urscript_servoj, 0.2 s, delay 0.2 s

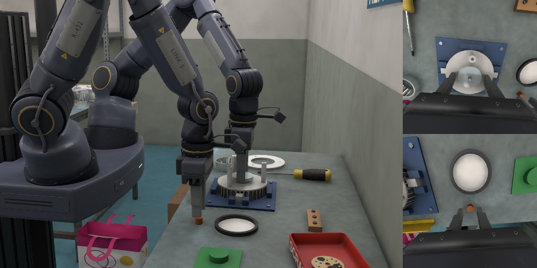R joints -14 35 -8 121 -32 30 37, 381 -160 36, 0 0 -100, -1 -100 0, 32. L joints -20 49 6 96 -31 48 48, 458 21 60, 0 0 -100, -1 -100 0, 67. Torso joints 504. Base. Camera 543 -1013 415, -17 95 -24, 98 18 0
servoj([-0.2361, 0.6188, -0.1338, 2.1137, -0.5597, 0.5209, 0.6371]) # right
rq_move(181) # right
servoj([-0.3512, 0.8603, 0.1032, 1.6736, -0.5451, 0.8364, 0.8310]) # left
rq_move(99) # left
set_torso([0.504])
set_base([0.000, 0.000, 0.0000])

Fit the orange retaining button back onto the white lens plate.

servoj([-0.2358, 0.6799, -0.1600, 2.1128, -0.5825, 0.4570, 0.6557]) # right
rq_move(255) # right
servoj([-0.3554, 0.8318, 0.1124, 1.6708, -0.5326, 0.8686, 0.8231]) # left
rq_move(98) # left
